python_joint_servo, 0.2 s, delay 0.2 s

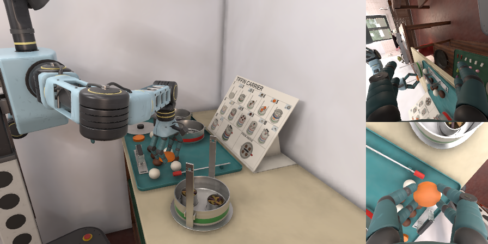R joints 85 90 -94 129 -95 82 28, 349 -338 96, 0 2 -100, -98 -19 0, 34, tips 20 -25 130, 19 26 131, -19 26 131, -19 -25 131. L joints -25 7 -10 140 69 -100 -79, 218 5 107, -20 -89 -42, 27 36 -89, 112, tips 19 66 131, 19 -66 131, -19 -66 131, -19 66 131. Torso joints 641. Base. Camera -61 -971 523, 56 74 -38, 79 -61 -1
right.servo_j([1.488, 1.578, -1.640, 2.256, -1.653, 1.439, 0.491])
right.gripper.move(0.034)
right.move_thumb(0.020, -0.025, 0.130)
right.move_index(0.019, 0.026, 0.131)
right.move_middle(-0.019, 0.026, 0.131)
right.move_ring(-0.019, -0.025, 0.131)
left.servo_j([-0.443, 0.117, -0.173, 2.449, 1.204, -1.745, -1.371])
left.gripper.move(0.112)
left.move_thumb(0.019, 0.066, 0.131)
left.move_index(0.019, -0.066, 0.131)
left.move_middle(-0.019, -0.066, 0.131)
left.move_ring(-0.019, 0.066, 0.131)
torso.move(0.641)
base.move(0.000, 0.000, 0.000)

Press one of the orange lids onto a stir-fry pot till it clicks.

right.servo_j([1.505, 1.807, -1.672, 2.088, -1.632, 1.419, -0.146])
right.gripper.move(0.019)
right.move_thumb(0.019, 0.001, 0.119)
right.move_index(0.020, -0.016, 0.107)
right.move_middle(-0.018, -0.016, 0.107)
right.move_ring(-0.018, 0.016, 0.109)
left.servo_j([-0.444, 0.117, -0.174, 2.448, 1.203, -1.743, -1.374])
